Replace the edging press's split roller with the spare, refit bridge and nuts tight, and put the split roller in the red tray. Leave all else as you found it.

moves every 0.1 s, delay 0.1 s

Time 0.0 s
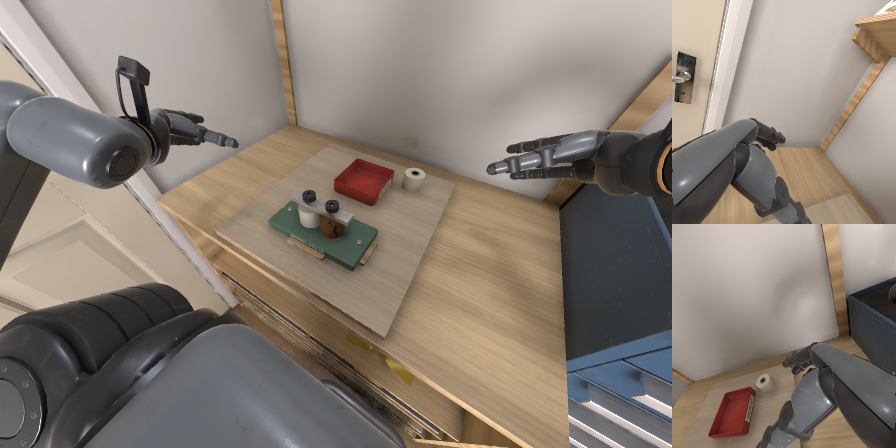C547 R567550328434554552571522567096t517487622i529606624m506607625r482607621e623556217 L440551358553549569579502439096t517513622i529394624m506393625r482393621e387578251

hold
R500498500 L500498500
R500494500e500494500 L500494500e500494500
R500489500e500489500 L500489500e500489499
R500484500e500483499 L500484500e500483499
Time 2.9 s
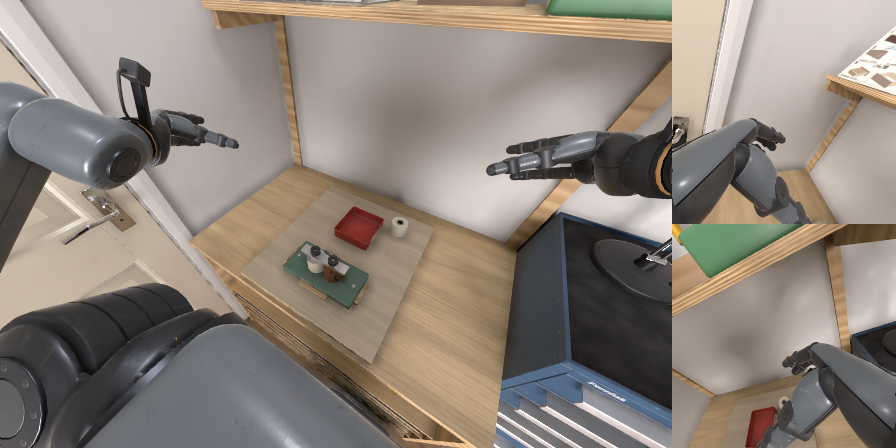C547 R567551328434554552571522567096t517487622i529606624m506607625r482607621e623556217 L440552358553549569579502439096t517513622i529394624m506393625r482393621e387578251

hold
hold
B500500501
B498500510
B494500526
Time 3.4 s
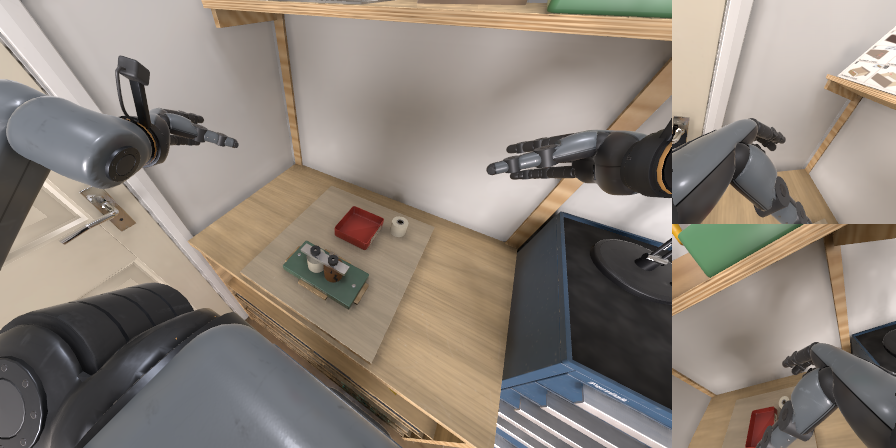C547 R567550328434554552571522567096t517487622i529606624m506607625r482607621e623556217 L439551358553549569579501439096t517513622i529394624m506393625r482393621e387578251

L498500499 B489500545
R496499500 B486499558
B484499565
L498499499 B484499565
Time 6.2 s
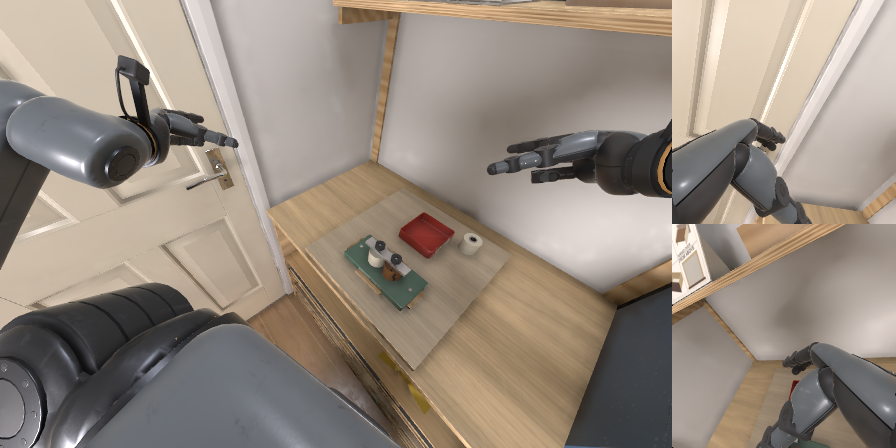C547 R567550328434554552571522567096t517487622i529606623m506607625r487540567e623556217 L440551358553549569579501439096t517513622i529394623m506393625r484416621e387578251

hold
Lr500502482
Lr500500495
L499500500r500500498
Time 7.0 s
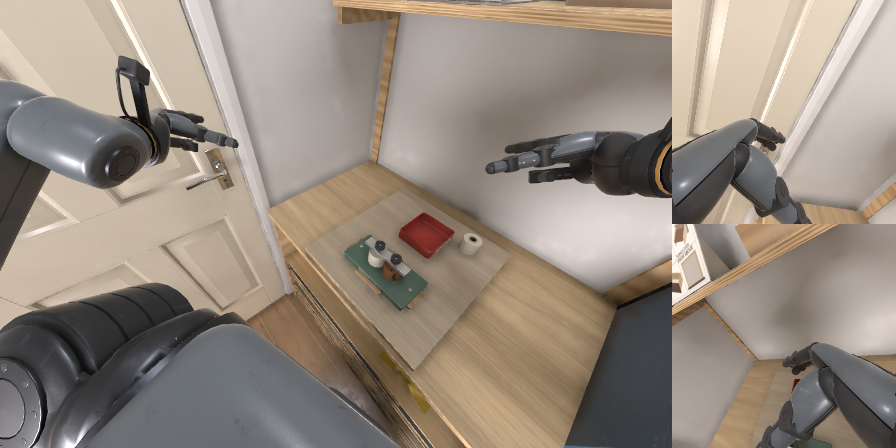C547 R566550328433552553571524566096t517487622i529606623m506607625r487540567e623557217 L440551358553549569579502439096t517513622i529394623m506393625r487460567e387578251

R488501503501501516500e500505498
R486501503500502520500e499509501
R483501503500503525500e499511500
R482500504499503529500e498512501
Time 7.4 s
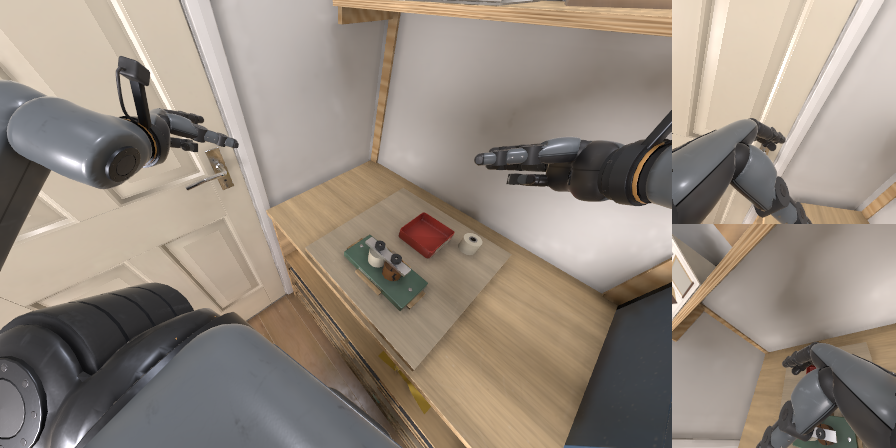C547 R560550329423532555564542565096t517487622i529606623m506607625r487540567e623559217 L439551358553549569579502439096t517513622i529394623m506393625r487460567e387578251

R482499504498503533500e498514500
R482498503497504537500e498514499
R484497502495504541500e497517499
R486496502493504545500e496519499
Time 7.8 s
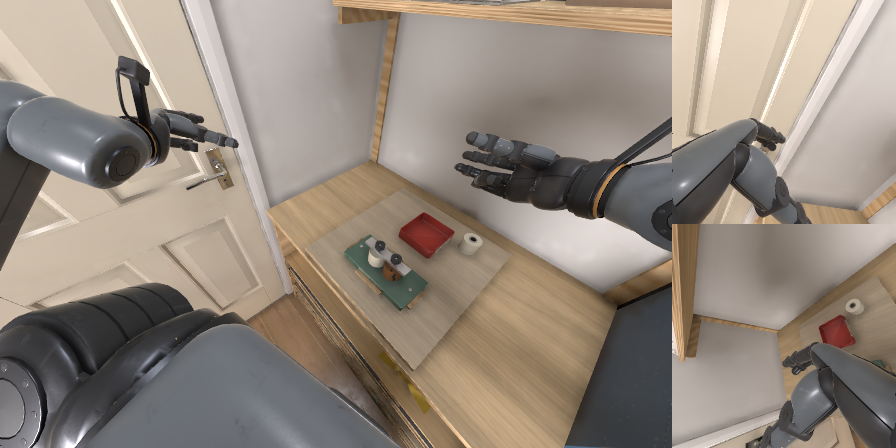C547 R552548331420493559537572559096t517487622i529606623m506607625r487540567e622565217 L439551358553549569579501439096t517513622i529394623m506393625r487460567e387578251

R489496502491504548500e496519498
R493497502489504552500e495520498
R498498503487504555500e494522497
R503500503486503557500e493523496
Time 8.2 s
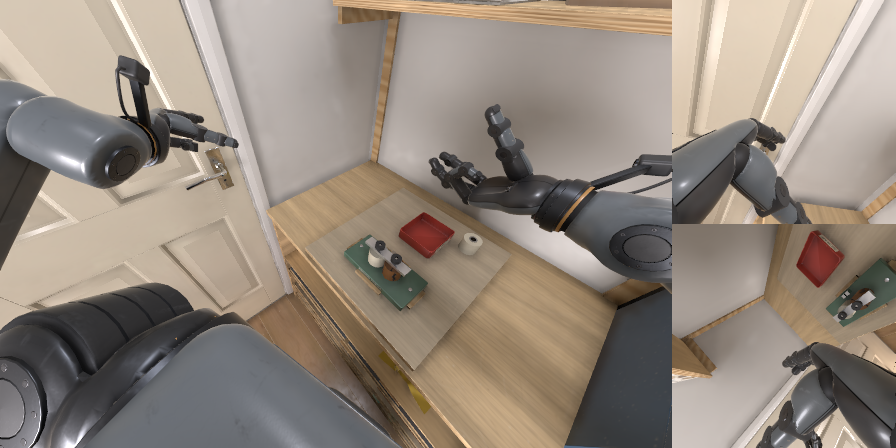C547 R549545332447450569478586546096t517487622i529606623m506607625r487540567e620573217 L439551358553549569579501439096t517513622i529394623m506393625r487460567e387578251

R507503502485502560500
R510508502484501562500
R513512502484501563500
R517516502484501564500e490521493
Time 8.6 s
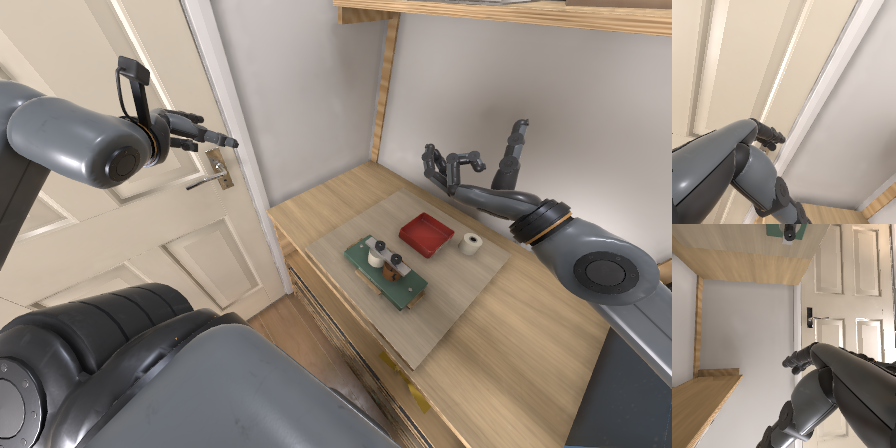C547 R555547334502445583416544531096t517487622i529606623m506607625r487540567e617584215 L439551358553549569579501439096t517513622i529394623m506393625r487460567e387578251

R518521501485500566500e488523492
R519525500487501566500e487524492
R519529499489502565500e486523491
R519533497491502565500e486521490
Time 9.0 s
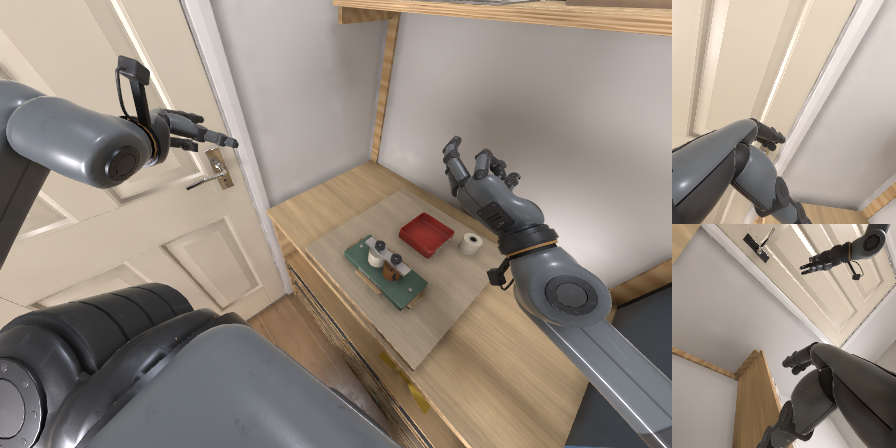C547 R564558335540488591415459532096t517487622i529606623m506607625r487540567e612593212 L439551358553549569579502439096t517513622i529394623m506393625r487460567e387578251

R519535495493504564500e485520490
R518538493494506562500e485519490
R516539492496508559500e484518490
R515540490498511555500e484517490
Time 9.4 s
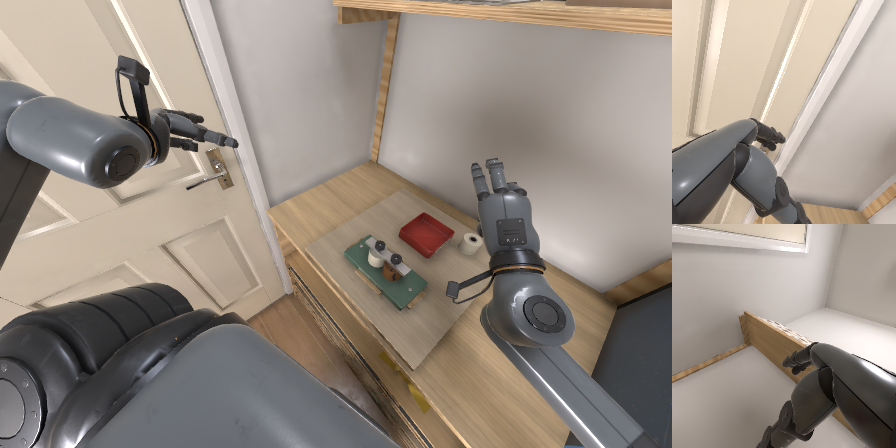C547 R572575332533536587485411543096t517487622i529606623m506607625r487540567e605602207 L439551358553549569579501439096t517513622i529394623m506393625r487460567e387578251

R513540487500513552500e485515491
R511541485501514548500e485514490
R510540483501515544500e485513491
R508538482501517540500e486512492
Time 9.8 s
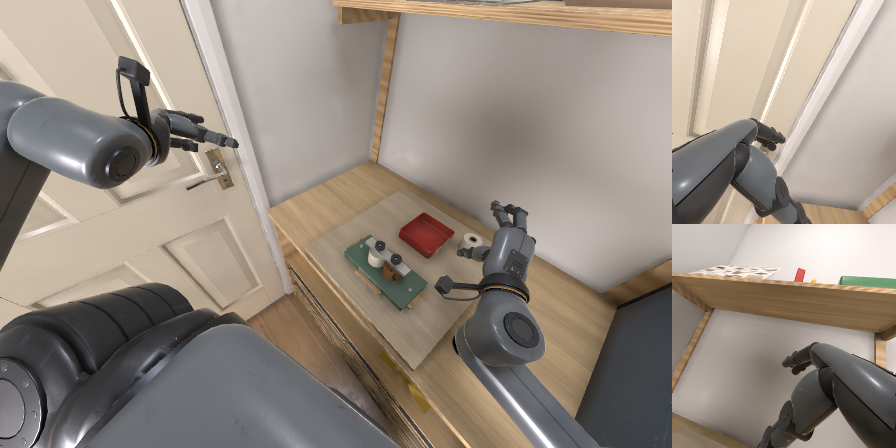C547 R577594326513555583559428538096t517487622i529606623m506607625r487540567e599608202 L440552358553549569579501439096t517513622i529394623m506393625r487460567e387578251

R506535482501517535500e487510493
R504532482501517531500e488508493
R503529482501516527500e489508494
R502526482501515522500e490507495
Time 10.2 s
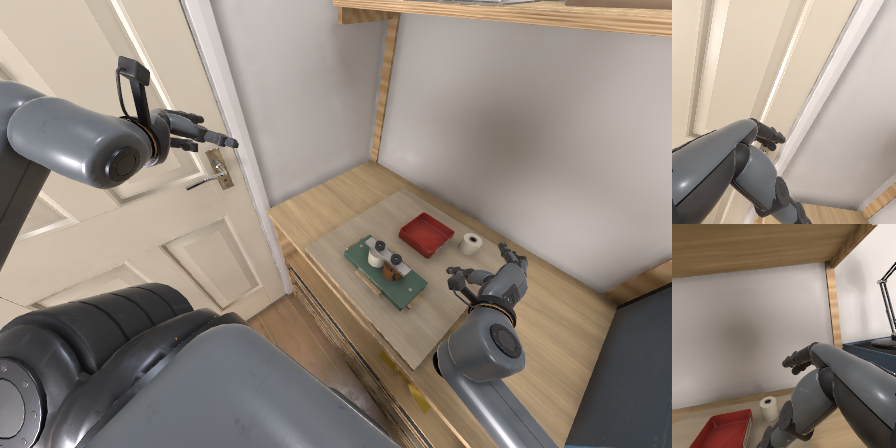C547 R579609318504558582593469517096t517487622i529606623m506607625r487540567e593613198 L440552358553549569579501439096t517513622i529394623m506393625r487460567e387578251

R501522484500513518500e491506495
R501518487500511514500e492504497
R500514489500509511500e494503498
R500510491500507508500e496502499
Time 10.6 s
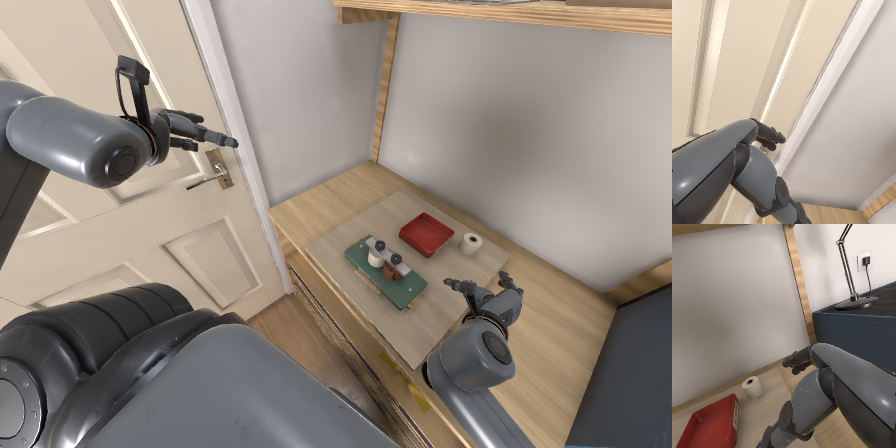C547 R579618312505558581600494498096t517487622i529606623m506607625r487540567e589615196 L439551358553549569579501439096t517513622i529394623m506393625r487460567e387578251

R500506495500504505500e497501500
R500503498499502502500e499501500
hold
hold
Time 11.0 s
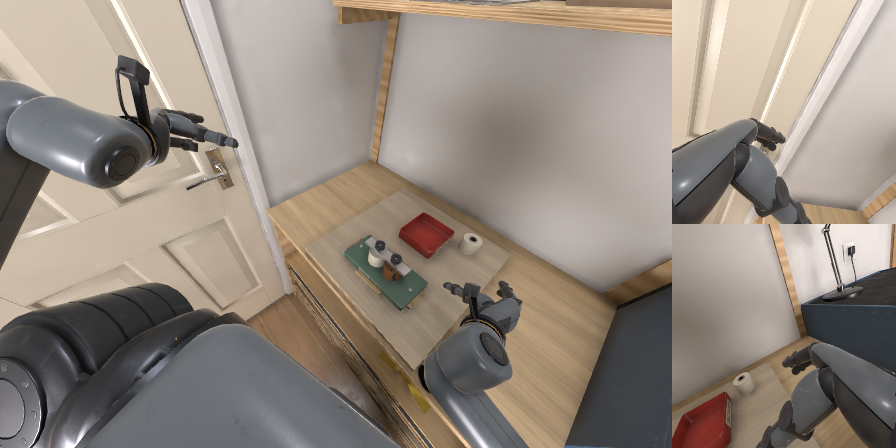C547 R579621309506559581600500493096t517487622i529606623m506607625r487540567e588616195 L440551358553549569579502439096t517513622i529394623m506393625r487460567e387578251

hold
L502501500499500499500
L507504501497502495500
L514508504494505490500
L523514505490507484500
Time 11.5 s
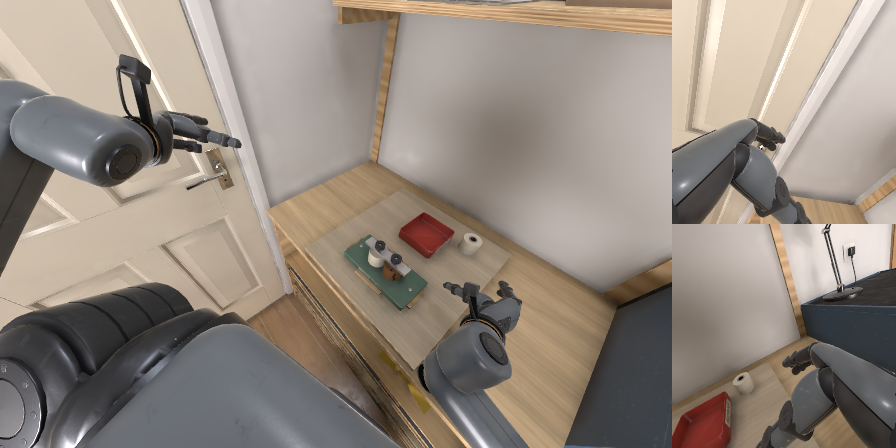C547 R579621310506559580600500493096t517487622i529606623m506607625r487540567e588616196 L442553358557548567578495437096t517513622i529394623m506393625r487460567e387578252

L532518505485509479500e501506525
L541520504480510475500e501506532
L547521502475511473500e502503537
L550521499470512473500e503501539
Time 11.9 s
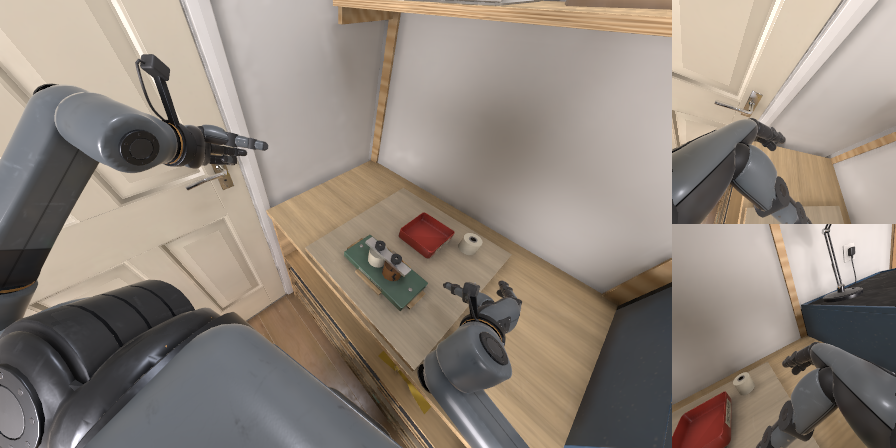C547 R579621310506559580600500493096t517487622i529606623m506607625r487540567e588616196 L458560359580539546560455434096t517513622i529394623m506393625r487460567e387580262

R500500500 L551520495466511474500e505498541
L550517492463510476500e506496541
L546515490460509480500e508494541
L540513490459507485500e509491539
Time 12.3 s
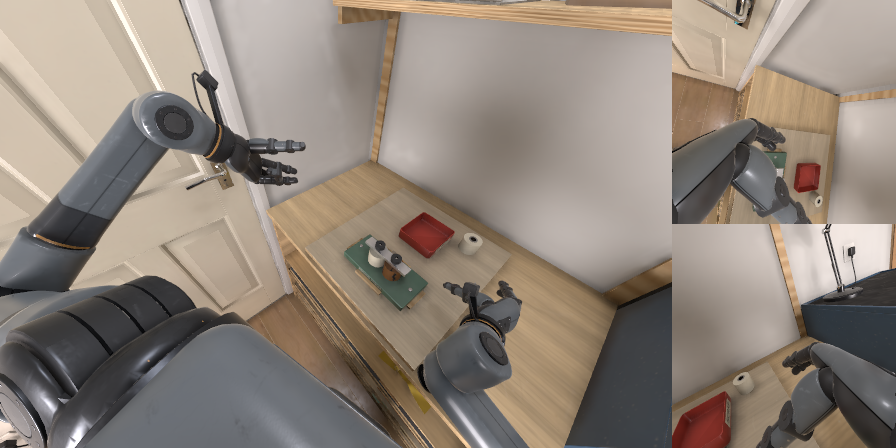C547 R579620309506559580600500493096t517487622i529606623m506607625r487540567e588616196 L480568356597521515525410464096t517513622i529394623m506393625r487460567e389579280

L533510492460505489500
L526508494461503493500
L520506497464501496500
L514504500469499498500
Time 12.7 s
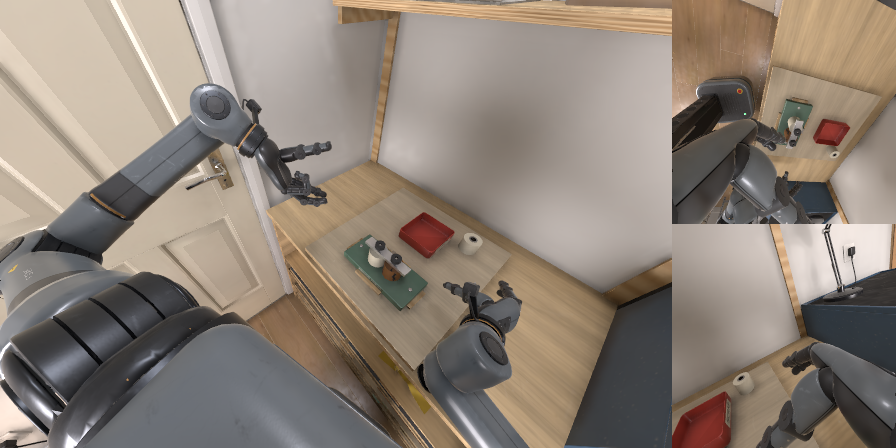C547 R579621309506559580600500493096t517487622i529606623m506607625r487540567e588616196 L494572352599511500510403521096t517513622i529394623m506393625r487460567e393574295

L509503502474498500500
L505502503479498501500
L503501504484498501500
L502500503490499501500
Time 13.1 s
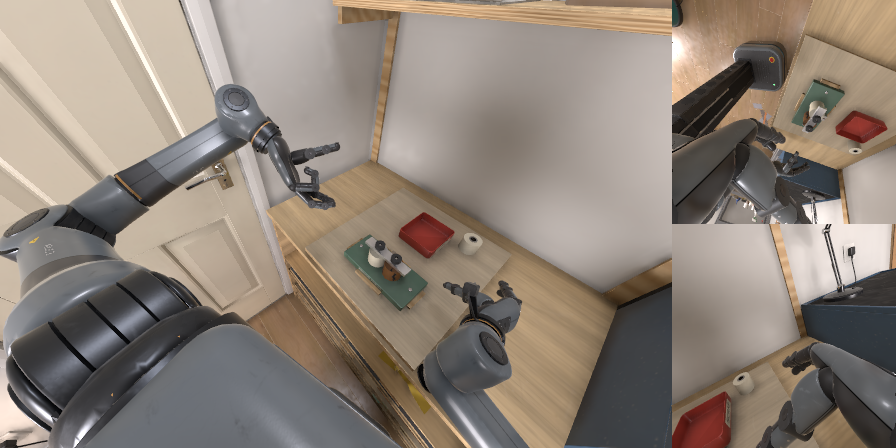C547 R579621310506559580600500493096t517487622i529606623m506607625r487540567e588616196 L498573353599510499509417555096t517513622i529394623m506393625r487460567e396569304

Le500495502
L500500500499500500500
hold
hold
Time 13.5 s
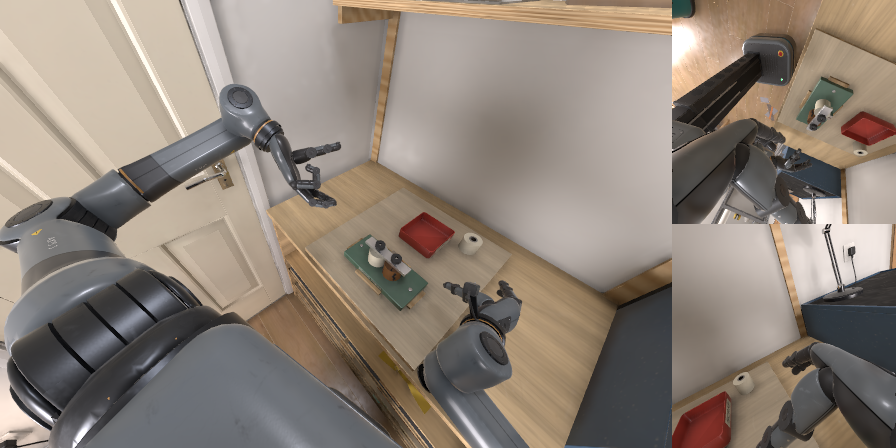C547 R579620310506559580600500493096t517487622i529606623m506607625r487540567e588616196 L498573354599511498510421560096t517513622i529394623m506393625r487460567e397567306

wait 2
L501501500499499500500
L503503501497498500500
L505506502494498501500e505505505
L508508504491498502500e508509508
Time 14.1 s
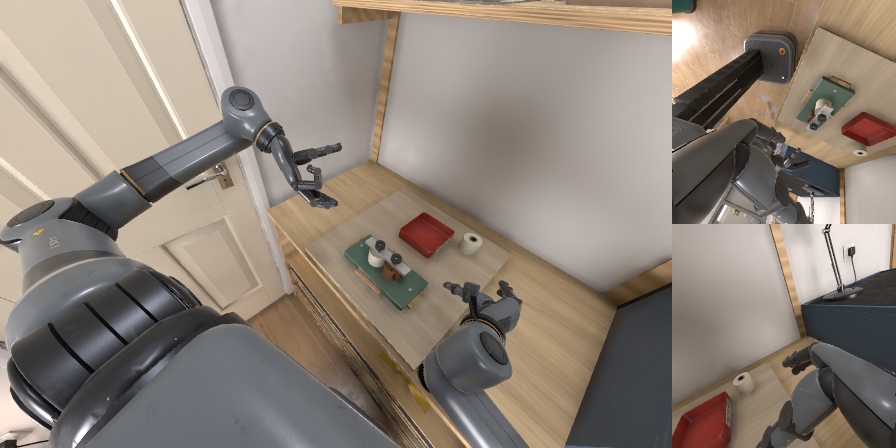C547 R579620310506559580600500493096t517487622i529606623m506607625r487540567e588616196 L499574354599511500509423563096t517513622i529394623m506393625r487460567e397567306

L511510504489498502500e510508511
L513512504487497503500e511508512
L516514503485497504500e514509514
L520516501483498505500e517509516
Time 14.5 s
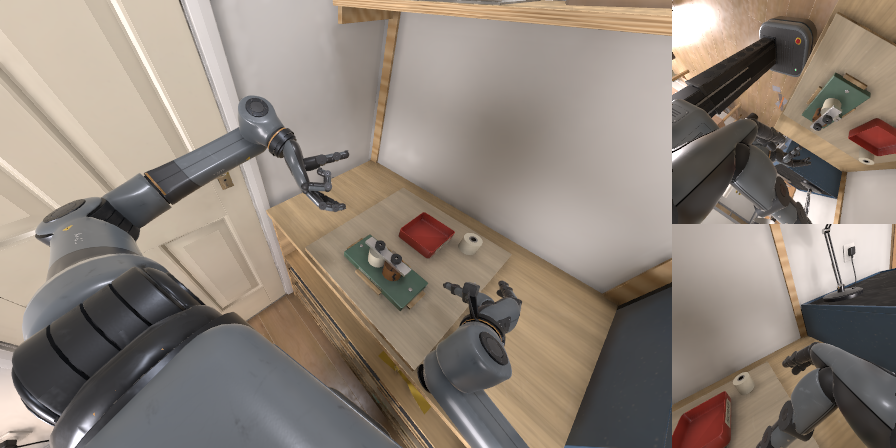C547 R579621309506559580600500493096t517487622i529606623m506607625r487540567e588616196 L504579356599515501509436576096t517513622i529394623m506393625r487460567e401571310

L524518500482498507500e520509518
L527519498482498509500e523507520
L529519495481499511500e525505521
L531520493481500514500e529502523
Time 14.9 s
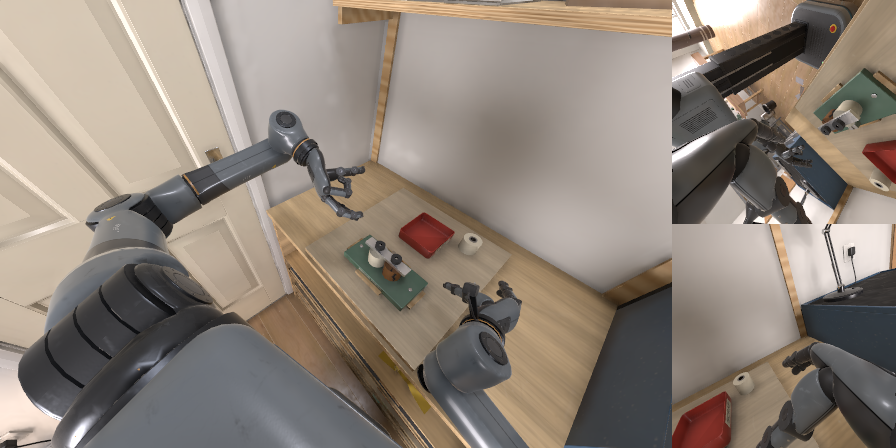C547 R579621309506559580600500493096t517487622i529606623m506607625r487540567e588616196 L515587355597526498513460591096t517513622i529394623m506393625r487460567e410575318

L532520491482501516500e531499523
L532519489484501519500e533494523
L531518487486501521500e534491522
L528517487488500523500e535487521
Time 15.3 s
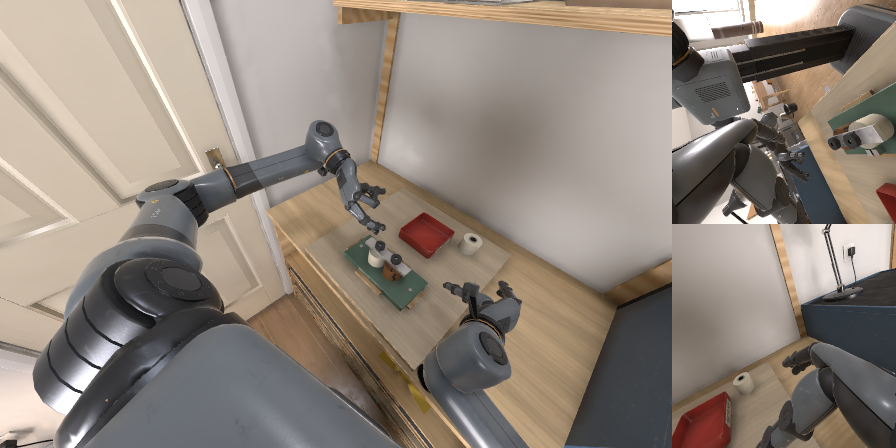C547 R579621309506559580600500493096t517487622i529606623m506607625r487540567e588616196 L528597351587548487520490597096t517513622i529394623m506393625r487460567e424575328

L525516488490500525500e535484519
L521514490493499526500e535481517
L517513493496498526500e533478514
L512510496499497526500e532475512
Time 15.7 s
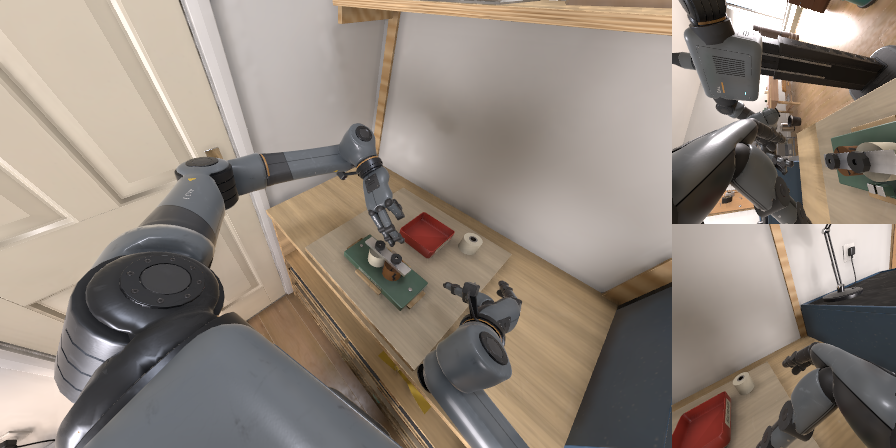C547 R579621309506559580600500493096t517487622i529606623m506607625r487540567e588616196 L538604346563574479519512597096t517513622i529394623m506393625r487460567e439568337

L508507499501496525500e529474509
L505504503503495524500e527474506
L503502506505494522500e524475504
L501499508506494520500e522475503
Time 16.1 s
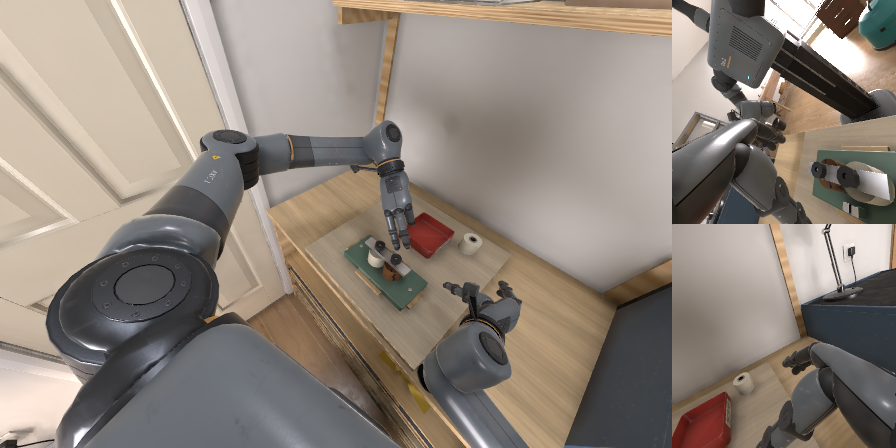C547 R579621310506559580600500493096t517487622i529606623m506607625r487540567e588616196 L540608346533593484507515599096t517513622i529394623m506393625r487460567e453557341

L499497510506494518500e520476500
L498495510506494515500e517479500
Re500499499 L498495510506494513500e512482499
L498495509506495510500e509483498
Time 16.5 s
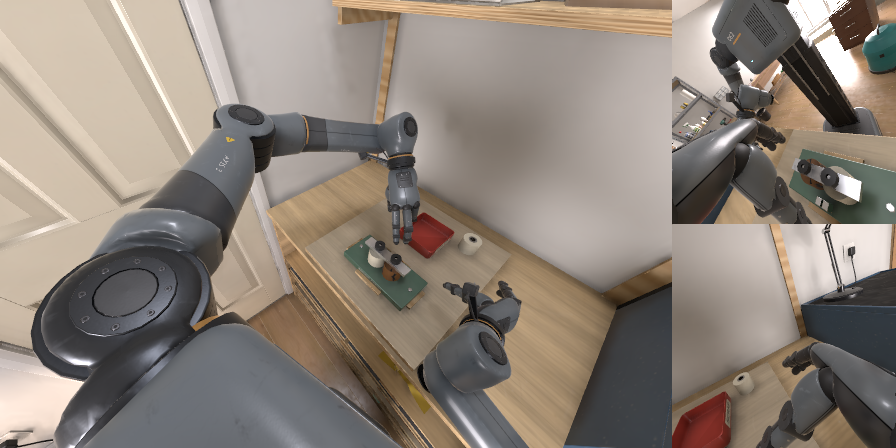C547 R579621310506559581600500493096t517487622i529606623m506607625r487540567e588617195 L539608351509599494495506600096t517513622i529394623m506393625r487460567e461548341

L498497506504496507500e507491499
L499496504503498504500e504492499
hold
hold
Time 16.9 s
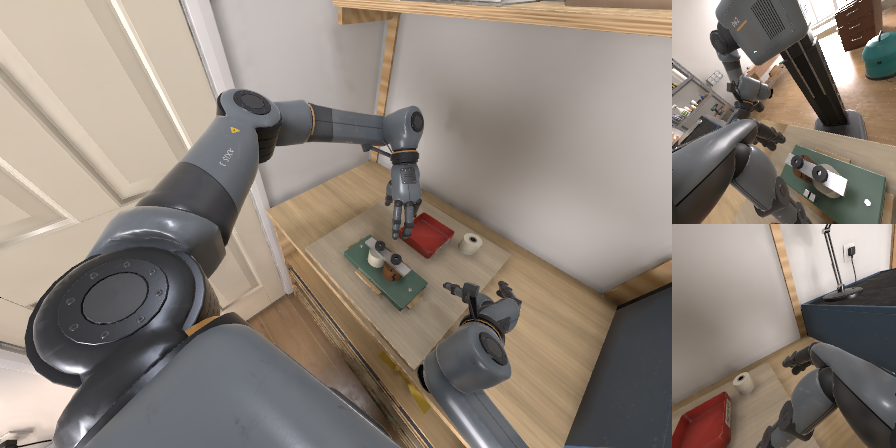C547 R579621309506559580600500493096t517487622i529606623m506607625r487540567e588616195 L538605353500600500490500599096t517513622i529394623m506393625r487460567e464542341

hold
hold
L500500500500505500500t500497501i500503501m500503500
L499501500500511500500t500492502i499508501m500509500
L499502499500518500500t500488502i499511501m500512500
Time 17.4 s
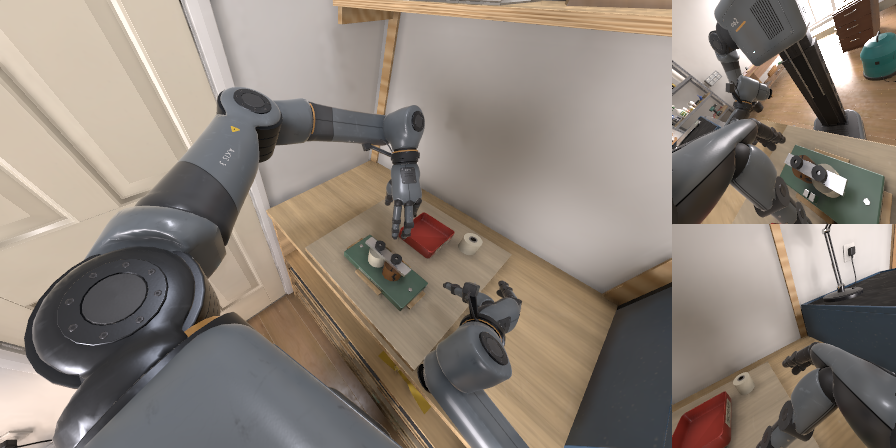C547 R579621310506559580600500493096t517487622i529606623m506607625r487540567e588616196 L538605353500600500493500600096t517512622i529395624m506394625r487460567e465542341

L499503498500524500500t500490501i499512500m500512500
L499504498500531500500t500489500i499511500m500512500
L498504497500536500500t500491500i499511500m500512500
L498504497500539501500t500490500i499512500m500512500
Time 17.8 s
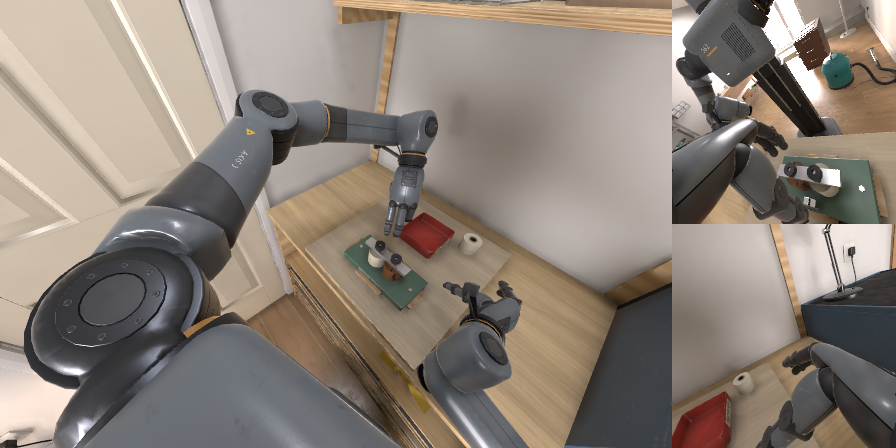C547 R579621310506559580600500493096t517487622i529606623m506607625r487540567e588616196 L538607353501600500528500596073t517499624i528410625m506409625r487460567e473542340

L498505497500540501500t500490500i499511500m500512500
L498505497500541500500t500491500i499506500m500506500
L497505497500541500500t500491500i500505500m500505500
L497504497500541500500t500497499i500504499m500503499r500500499
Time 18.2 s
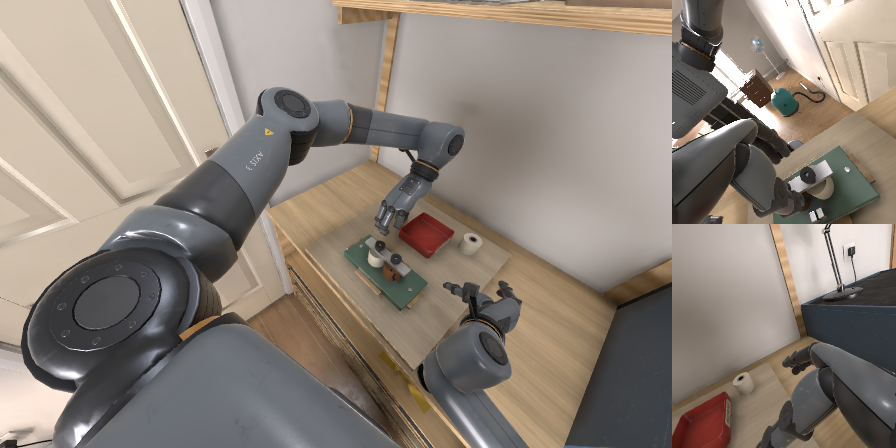C547 R579621310506559580600500493096t517487622i529606623m506607625r487540567e588616196 L537609352500600500578500563048t517487624i526423625m506423625r487460567e480541338

L497505497499540500500t501479496i499514498m500513497r500500497e503484496
L498505497499540500500t500498500i500501500m500502500r500500499
L498505498500541500500t500489498i500504499m500505499
L497505498500541500500t499507501i501494501m500495502r500500502
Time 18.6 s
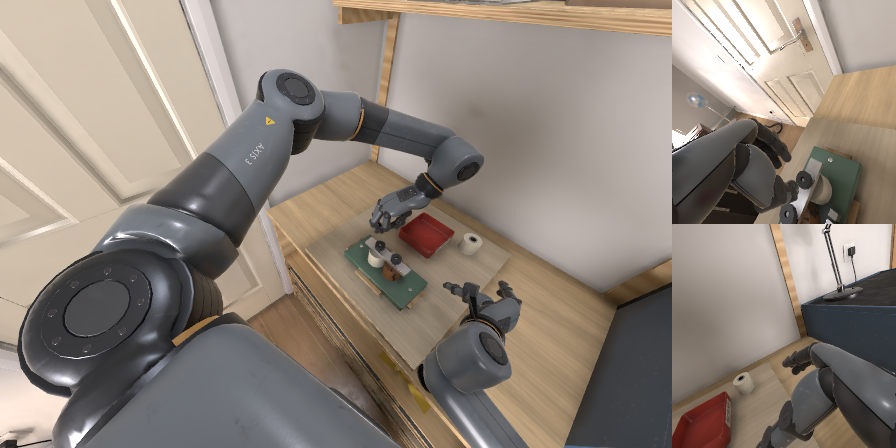C547 R579621310506559580600500493096t517487622i529606623m506607625r487540567e588616196 L536611350500600499600500507025t518473622i525432624m506431623r487460565e482534336

L497505497500540500500r500500501
L497504497500540500500m500496501
L498505497500540500500
L498505497499539500500
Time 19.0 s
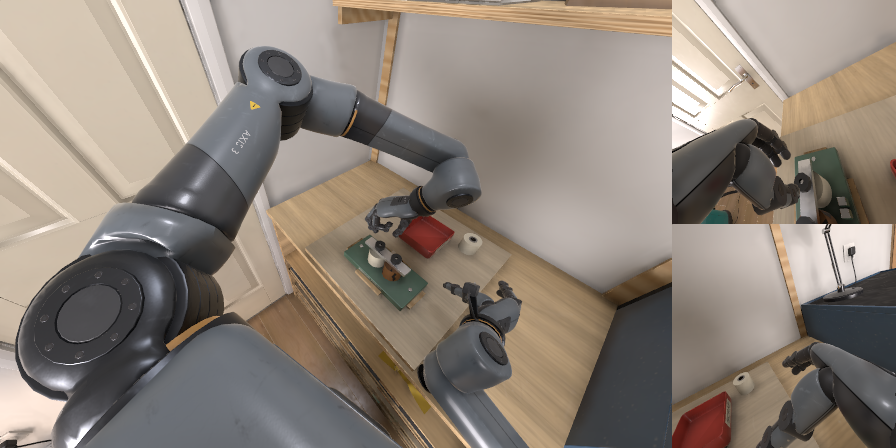C547 R579621310506559580600500493096t517487622i529606623m506607625r487540567e588616196 L534614350500600500585500447036t517479623i526427625m506427625r487460567e477528336

L498504497499536500500
L498503498500530500500
L498503499500524499500
L498502499500517499500e487493499
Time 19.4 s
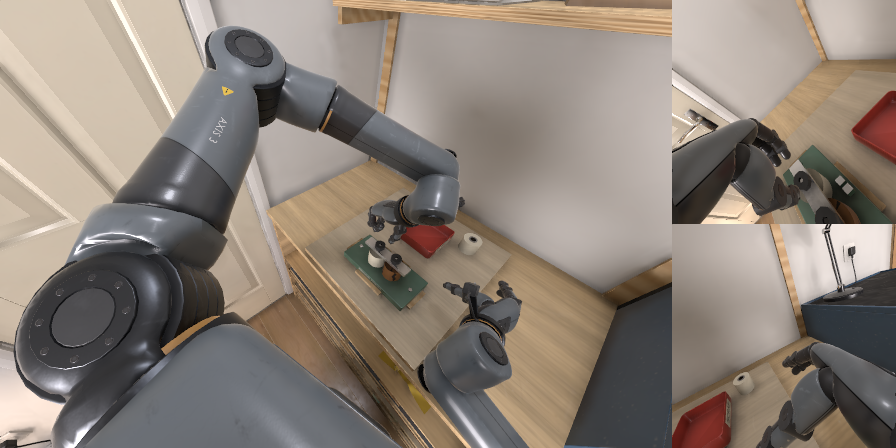C547 R579621310506559580600500493096t517487622i529606623m506607625r487540567e588616196 L534616348499600500546500411037t516480623i526426625m506426625r487460567e470524336

L499501499500511500500
L500501499500506500500
hold
hold
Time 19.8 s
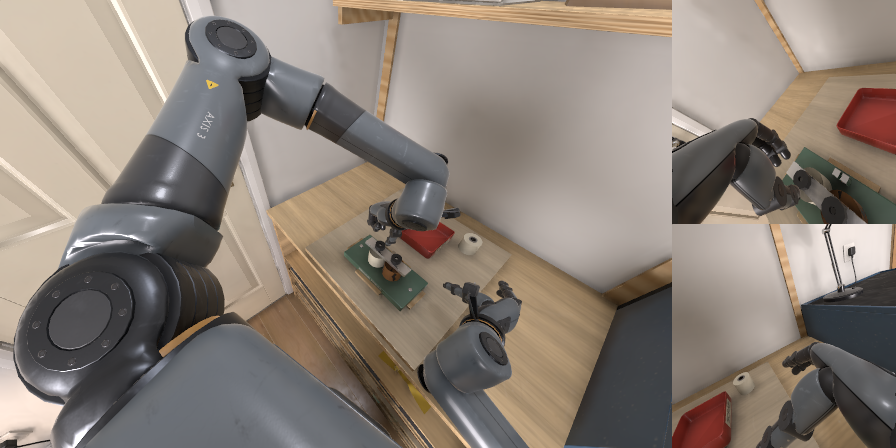C547 R579621310506559580600500493096t517487622i529606623m506607625r487540567e588616196 L533616348500600500527500404037t516480623i526426625m506426625r487460567e466522336

hold
L499507502
L498515504
L499520503
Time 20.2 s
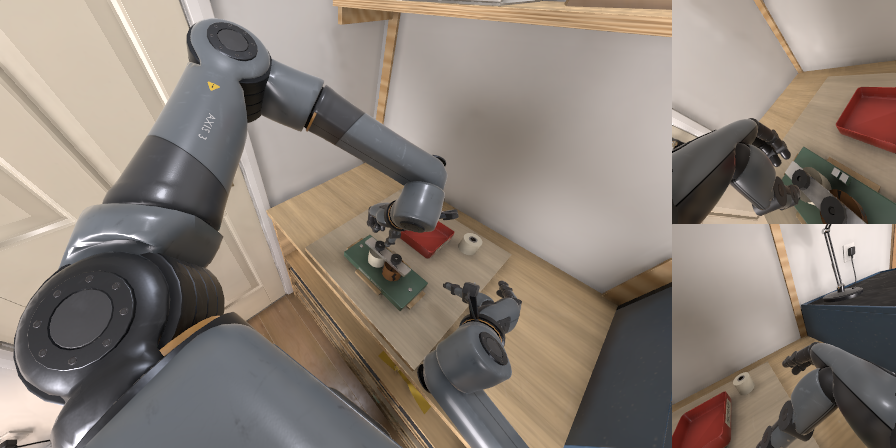C547 R579621310506559580600500493096t517487622i529606623m506607625r487540567e588616196 L533619349500600500528500404037t516480623i526426625m506426625r487460567e466523336

L500519501
L500515499
L500510500
L499508500
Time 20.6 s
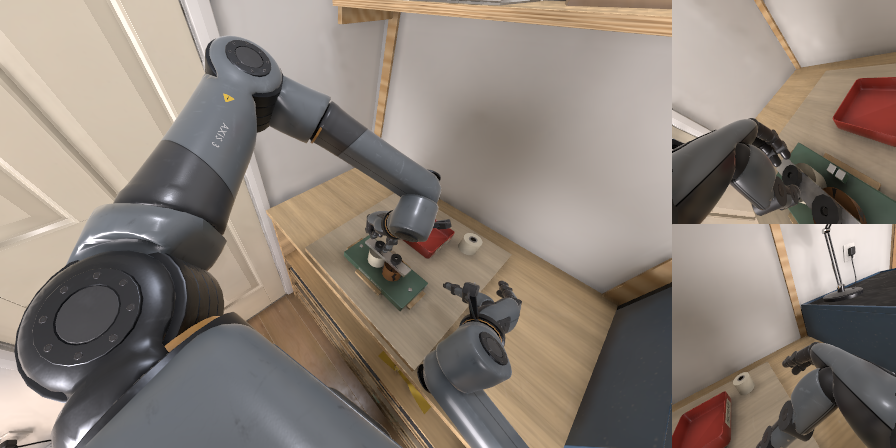C547 R579621309506559580600500493096t517487622i529606623m506607625r487540567e588616195 L533626349500600500528500404037t516480623i526426625m506426625r487460567e468527337

L499507500
L500505500
hold
hold
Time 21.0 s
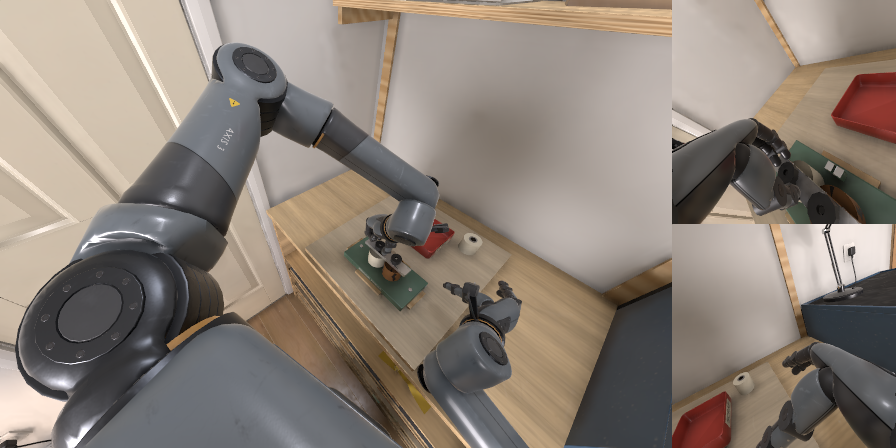C547 R579621310506559580600500493096t517487622i529606623m506607625r487540567e588616195 L533629349500600500528500404037t516480623i526426625m506426625r487460567e469529338

hold
L500501500
L500503500
hold
hold
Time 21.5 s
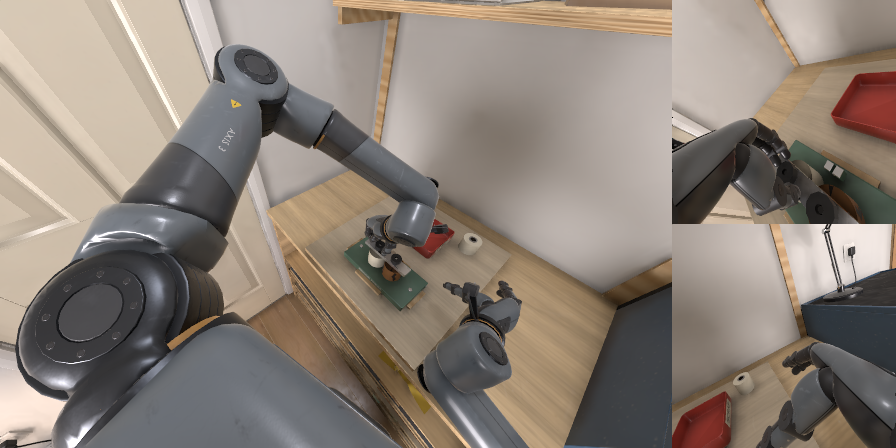C547 R579621310506559580600500493096t517487622i529606623m506607625r487540567e588616196 L533629349500600500528500404037t516480623i526426625m506426625r487460567e470529338

hold
L499502499
L500504500
L500503500
hold
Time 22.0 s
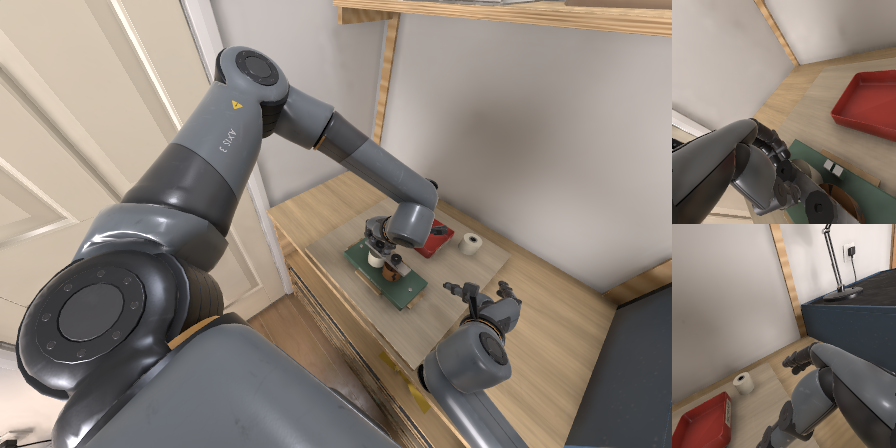C547 R579621310506559580600500493096t517487622i529606623m506607625r487540567e588616196 L533630349500600500528500404037t516480623i526426625m506426625r487460567e470530338

hold
L500504500t501500500
L500505500
hold
Lt502501501
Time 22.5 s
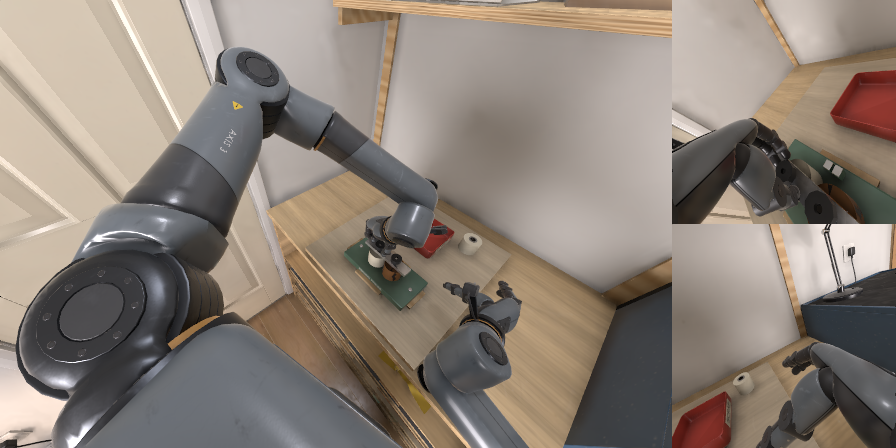C547 R579621310506559581600500493096t517487622i529606623m506607625r487540567e588616196 L533630349500600500528500404037t516480623i526426625m506426624r487460567e470530338

hold
hold
R507500497 L500501500
R515500494 L501497499500502501500
R519500491 L501496499500506501500t502501500
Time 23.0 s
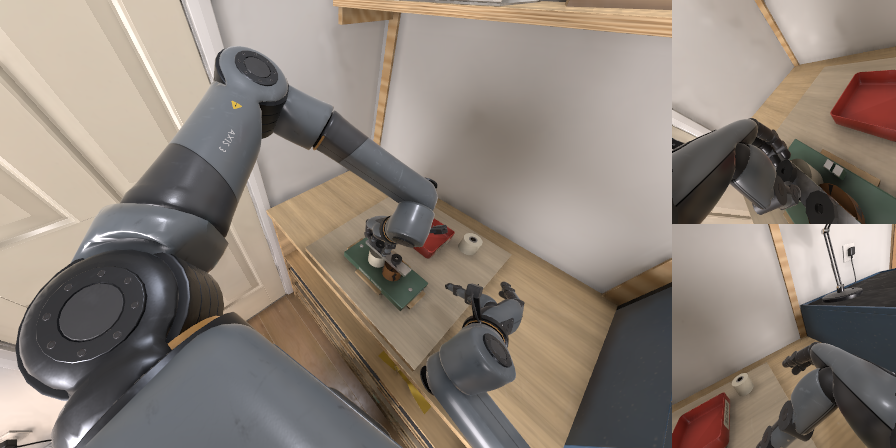C547 R581621308506559580600500493096t517487622i529606623m506607625r487540567e588615194 L533630349500600499527499404037t517480624i526426625m506426624r487460567e470530338

R519500490 L501497500500513500500t500500499
R516500491e509490486 L499499500500527499500t499500500
R512499494e508491490 L499500500500542499500
R507499497e504495494 L499500500500549500500t499500500e464488496
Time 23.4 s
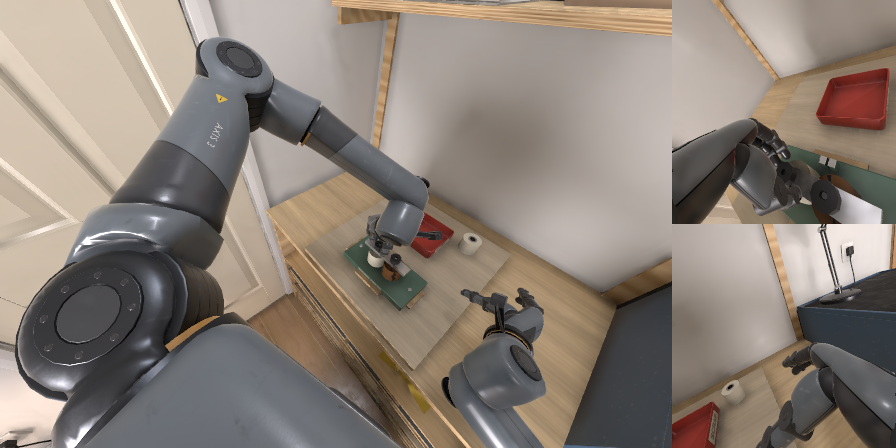C547 R588621305506559581600500493096t517487622i529606623m506607625r487540567e591612188 L533629349500600499497499400038t517481624i526426625m506426624r487460567e465527338

L499500500500550500500
L499500500499550499500e468491493
L499500500499546499500
L500499501500529499500
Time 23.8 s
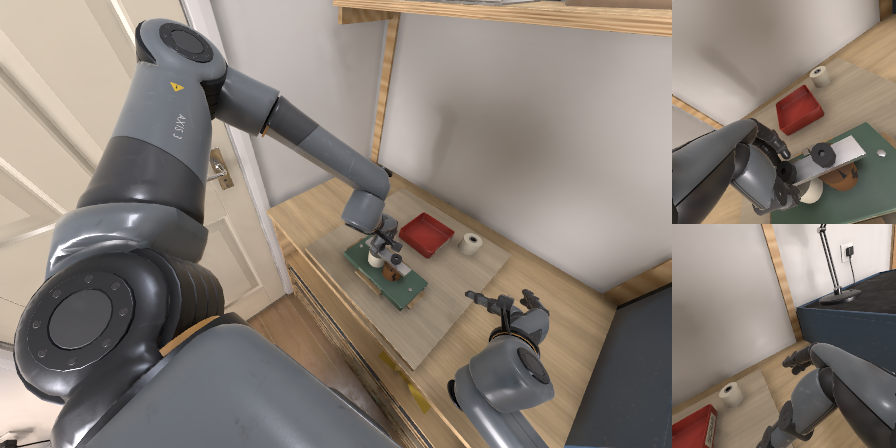C547 R590621304506559580600500493096t517487622i529606623m506607625r487540567e592610186 L533629349499600500430499429038t517481624i526426625m506426624r487460567e450523336

hold
hold
R501500499 L501500500
Lt500497500i500503500m500503500
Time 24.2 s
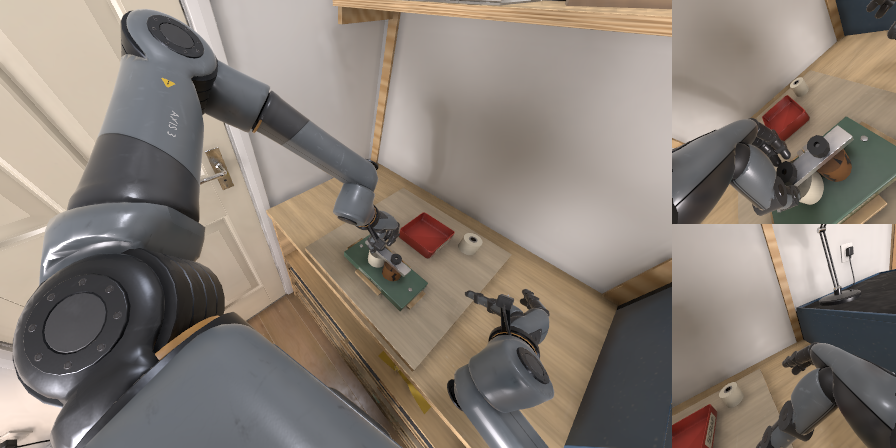C547 R590621304506559580600500493096t517487622i529606623m506607625r487540567e592610186 L533629349500600500419500442038t517481623i526426625m506426624r487460567e448521334

L500499500t500495500i500505500m500505500
R499500501 L500498500i499505500m500505500
Lt500496500i499505500m500505500
R500500500 Lt500496500i499505500m500505500
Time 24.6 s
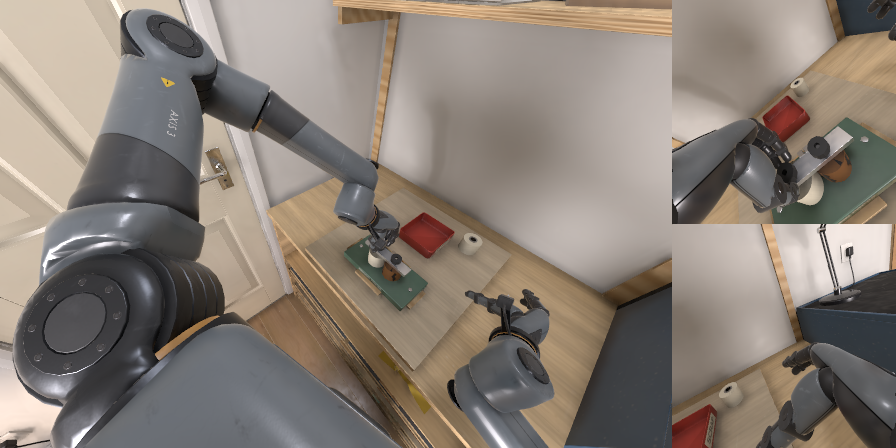C547 R590621304506559580600500493096t517487622i529606623m506607625r487540567e592610186 L533629349500600500419500442028t517476624i526431625m506431625r487460567e448521334

Lt500496500i499505500m500505500
L500500500500499500500t500501500i499506500m500505500
Lt500494499i500503499m500502499
L499500500500499500500t502482495i499508497m500507497r500500498
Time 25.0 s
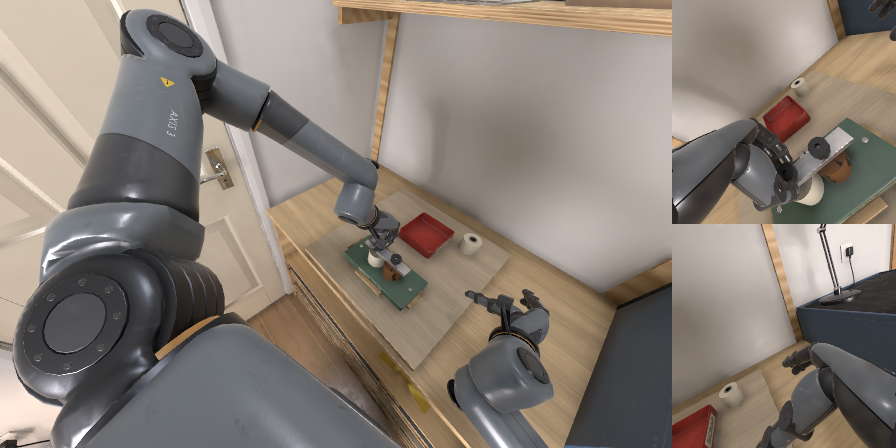C547 R590621304506559580600500493096t517487622i529606623m506607625r487540567e592611186 L533629349500600500419500441024t517476624i525436625m506435625r487460567e448521334

L499500500500496500500t503471490i499512495m500511494r500500497
L500500500500489500500t503471489i499514495m500513494r500500497
L500500500500470500500t503471489i499515495m500514494r500500497
L500500501500451501500t503474491i499514496m500513495r500500497e526508507
